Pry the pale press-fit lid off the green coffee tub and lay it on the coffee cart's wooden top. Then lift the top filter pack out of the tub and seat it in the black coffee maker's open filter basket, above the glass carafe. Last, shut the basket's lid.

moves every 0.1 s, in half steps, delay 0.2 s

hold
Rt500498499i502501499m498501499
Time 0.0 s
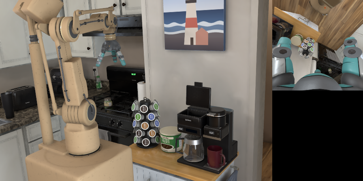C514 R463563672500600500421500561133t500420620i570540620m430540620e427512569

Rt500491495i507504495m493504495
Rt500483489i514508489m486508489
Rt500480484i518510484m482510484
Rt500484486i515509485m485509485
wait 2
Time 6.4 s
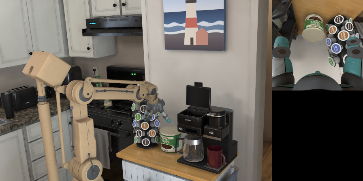C514 R524647683525582552440471574133t500415617i573542617m427542617e433584581

hold
hold
hold
hold
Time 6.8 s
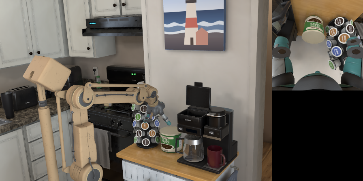C514 R524649683525582552440471574133t500415617i573542617m427542617e433587581

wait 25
R508510505507500496500
R514520512517500493500
R523530519523500489500
R528536523529500486500
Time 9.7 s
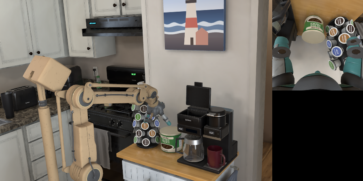C514 R525651684526580555439470573133t500415617i573542617m427542617e433587582

R531540526532500483500
R530542524533500485500
R528540523531500486500
R524538521530500484500
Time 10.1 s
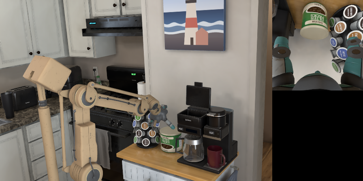C514 R531659689534563570435461566133t500415617i573542617m427542617e438587586

R515534514527500487500
R511528510523500489500
R507526508522500490500
R506526506520500491500
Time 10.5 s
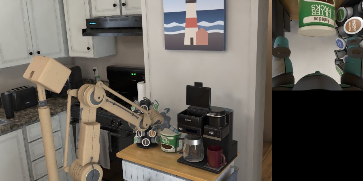C514 R535666693539543581431455557133t500415617i573542617m427542617e447589592

R502526503520500491500
R502526503522500490500
R502526503522500490500
R503526505520500491500
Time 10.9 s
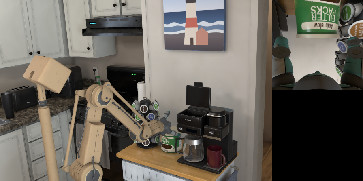C514 R536672694542527587428452550133t500415617i573542617m427542617e455592599

R506520510517500493500
R509516516513500495500
R512510521509500495500
R514506524505500497500
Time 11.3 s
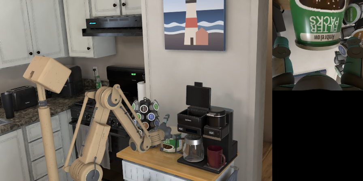C514 R538677696543512589425450543133t500415617i573542617m427542617e464598607

R514502524
R513502522502500499500
hold
R503500505
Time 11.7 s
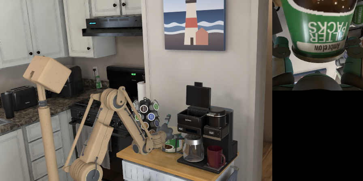C514 R540678700543508590424450541133t500415617i573542617m427542617e467600610

hold
hold
hold
hold
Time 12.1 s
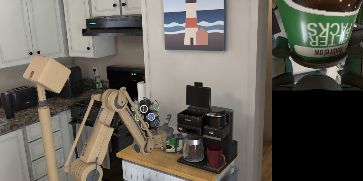C514 R541678702543507590424450541133t500415617i573542617m427542617e468601611

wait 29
Rt500507503i493496503m507496503
Rt500511503i490494503m510494503
Rt500513502i494496503m512493502
Rt500502501i497498502m512493501
Rt500497500m510494500
Rm510494500
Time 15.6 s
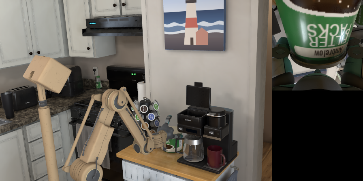C514 R541678702543507590424450541133t500421618i571541617m437536620e468601611

Rt500506502i493496503m502499500
Rt500519505i481489506m513492501
Rt500529506i468481506m524486498
Rt500532505i461477504m530483495
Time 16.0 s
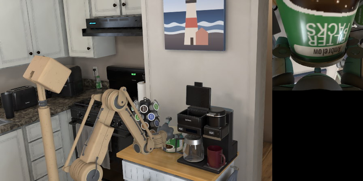C514 R541678702543507590424450541129t500419619i570540618m446531620e468601611

Ri461477504
Rt500533501i458475499m516491494
Ri459476499m507496497
Ri459476499m502499500
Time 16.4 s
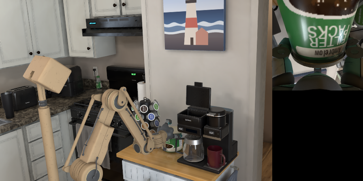C514 R541678702543507590424450541104t500424620i568539619m472516617e468601611

hold
hold
R500498500497500502500
R503500505483498507500
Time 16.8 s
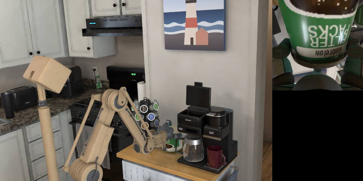C514 R541678702543507590424450541101t500426620i569540618m476514616e468601611

R504500511467498515500
R507500517453500523500
R508502518444502526500
R508506518438502529500
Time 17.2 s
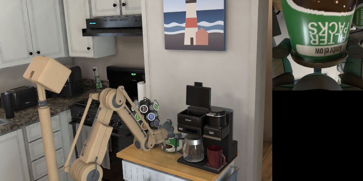C514 R542679704541525588427452548100t500425619i568539618m476514616e462597607

R510506513447502524500
R507502508469500514500
hold
hold
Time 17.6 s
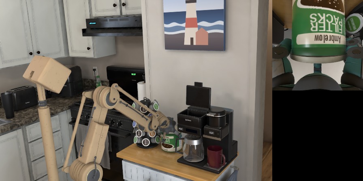C514 R544680708534563570436461566099t500426620i567539618m476514616e459595606

hold
R499506498
R499510498
hold
